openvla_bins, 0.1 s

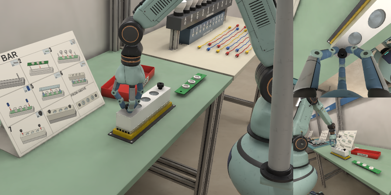R -58 27 1155, -6 89 45, 95 18 -24, 21, tips 0 -18 146, 16 10 147, -17 10 147. Base. Camera 647, 5 -89 -45

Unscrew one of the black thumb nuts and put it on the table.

128 128 128 127 148 138 50 128 127 128 129 128 128 127 129 128 128 128 128
